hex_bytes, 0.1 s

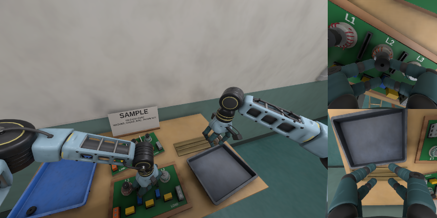R 230 411 324, 0 100 0, -96 0 -28, 24, tips 19 -20 131, 19 20 131, -19 20 131, -19 -21 131. L -66 550 198, 0 100 0, 71 0 70, 20, tips 19 18 109, 19 -18 109, -19 -9 105, -19 9 104. Base. Camera 587, 0 58 81, 100 0 0

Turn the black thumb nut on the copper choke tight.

800800800800800800C848008008008008008008008008008008008008027CC8008027FFADCF4F800800800800800800800800800800800800800800800
